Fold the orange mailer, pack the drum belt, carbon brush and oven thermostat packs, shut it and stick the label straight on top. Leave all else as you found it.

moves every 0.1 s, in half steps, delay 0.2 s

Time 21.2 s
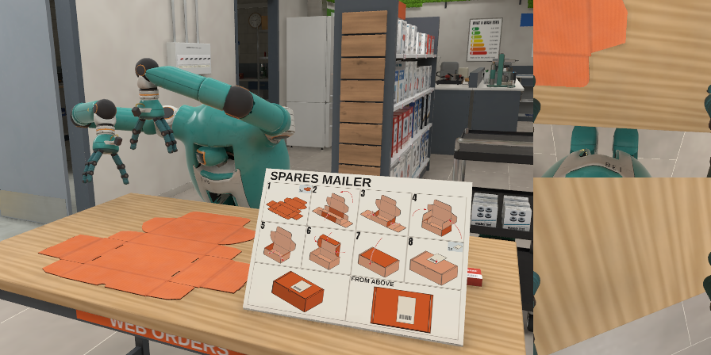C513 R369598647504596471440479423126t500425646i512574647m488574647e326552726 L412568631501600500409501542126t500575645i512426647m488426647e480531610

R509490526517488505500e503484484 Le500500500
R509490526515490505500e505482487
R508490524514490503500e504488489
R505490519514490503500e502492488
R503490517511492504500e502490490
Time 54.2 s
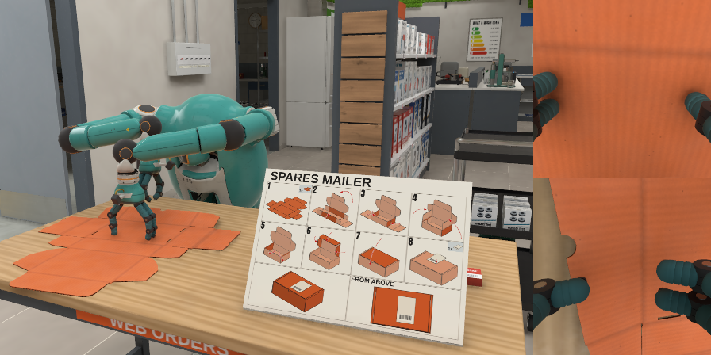C513 R407612628495599486470486406046t500468630i512531630m488531630e340566658 L403622586501600498405501530100t500559645i512443647m488442646e473556611

R503536515472500509500
R500528500472500509500 Lt500497501i500500501m500511503
R494520487480500507500
R491508472489498502500
R489496461
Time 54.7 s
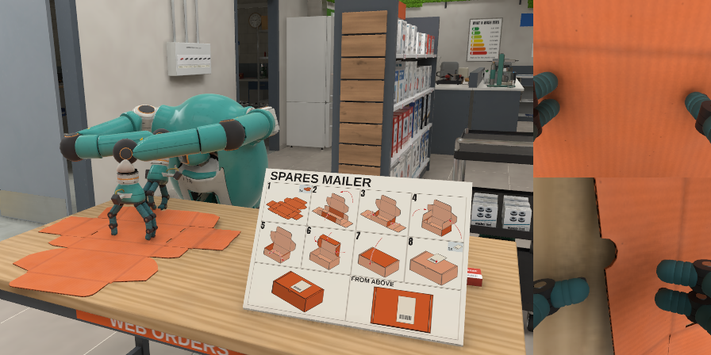C513 R408622635489593466472464411046t500468630i512531630m488531630e340572659 L403622586501600498405501530100t500559645i512443647m488442646e473556611

R488480457498500502500i500499500m500499500 Lm500512502
R487460459496500501500t500506499i500495499m500495499
R487450459489500502500t500511496i500491497m500491497e494460497
R484452452481500505500t500518493i500487495m500487495 Li500500499m500512502
R480466441476502508500t500513495i500491497m500492497 Lm500513502
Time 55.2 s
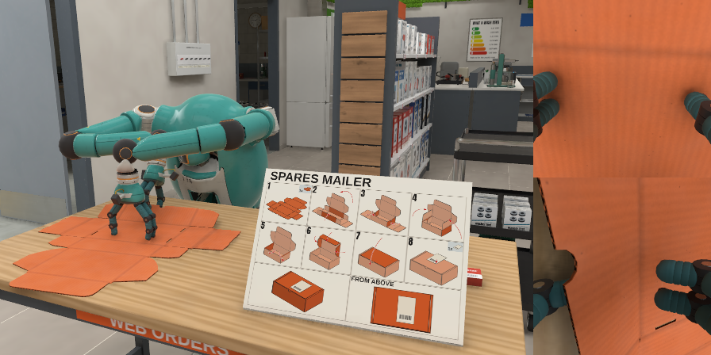C513 R406618626487591460473458413046t500467630i512530630m488530630e339569659 L403622586501600498405501530100t500559646i512443647m488442647e473556611

R480484435476502508500t500512495i500493498m500493498
R480504433476500508500
R478522433476500508500t500511496i500493499m500492499 Li500500501
R480532443t500507499i500494500m500494500
R486532457500500500500t500506500i500494500m500494500e497508504 Lm500513503
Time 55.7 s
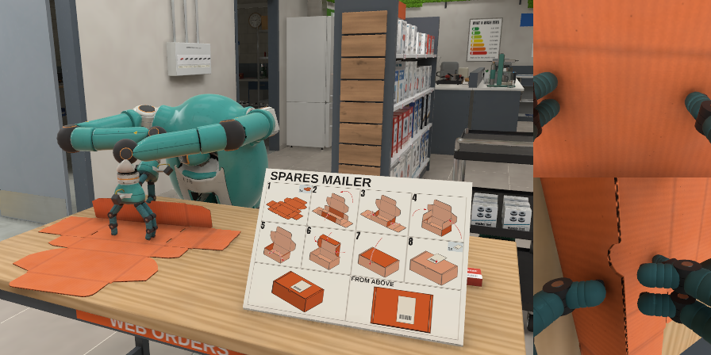C513 R401611611482580442476440424019t500481625i512517626m488517626e338565659 L403622586501600499405501530100t500559646i512443646m488442646e473556611

R491526472507500497500t500490507i500506505m500507505
Rt500487510 Lt500496501
R494514487t500486511
Rt500486511
Rt500485511 L504546503m500514503
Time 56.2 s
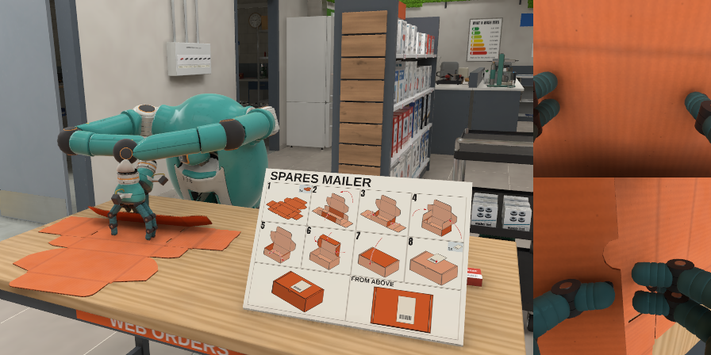C513 R398615603481578440477437426014t500486623i512516629m488517629e338567660 L403622586501600498405501530100t500559646i512443647m488442646e473556611

Rt500484511i500501500
Rt500484511
Rt500483511
Rt500483511
Rt500483510
